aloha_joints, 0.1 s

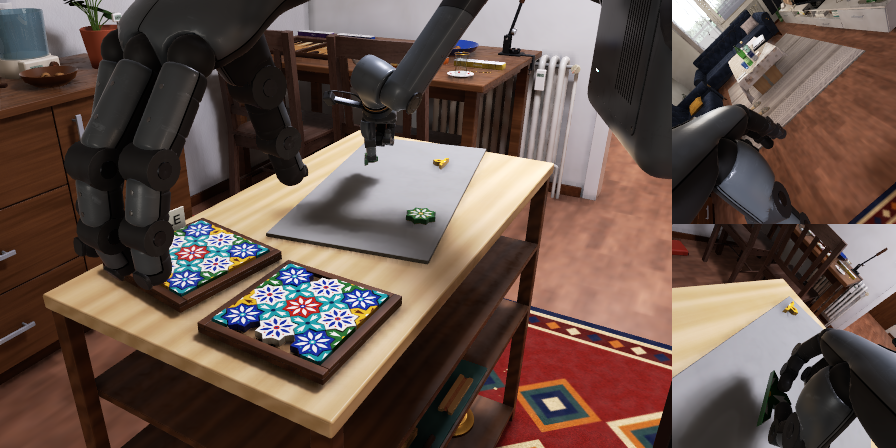R joints 73 89 -119 108 53 -67 147, 451 -530 836, 0 -1 -100, -5 -100 1, 4, tips 17 30 108, 25 57 110, 6 44 64, -13 42 57. L joints 67 124 -56 119 -98 85 -102, 428 443 1162, 0 1 -100, -49 -87 0, 96, tips 17 13 122, 29 -106 123, 6 -107 125, -18 -107 121. Torso joints 682. Base. Camera 315 716 1285, 16 -89 -44, -99 -17 -1
[1.172, 2.157, -0.974, 2.076, -1.716, 1.477, -1.783, 1.00, 0.017, 0.013, 0.122, 0.029, -0.106, 0.123, 0.006, -0.107, 0.125, -0.018, -0.107, 0.121, 1.282, 1.545, -2.084, 1.890, 0.928, -1.169, 2.562, 0.04, 0.017, 0.030, 0.108, 0.025, 0.057, 0.110, 0.006, 0.044, 0.064, -0.013, 0.042, 0.057, 0.682, 0.000, 0.000, 0.000]

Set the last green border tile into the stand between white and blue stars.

[1.172, 2.157, -0.974, 2.075, -1.715, 1.477, -1.784, 1.00, 0.017, 0.013, 0.122, 0.029, -0.106, 0.123, 0.006, -0.107, 0.125, -0.018, -0.107, 0.121, 1.295, 1.483, -2.068, 1.986, 0.872, -1.234, 2.610, 0.00, 0.018, 0.037, 0.106, 0.025, 0.050, 0.106, 0.006, 0.045, 0.063, -0.013, 0.041, 0.058, 0.681, 0.000, 0.000, 0.000]
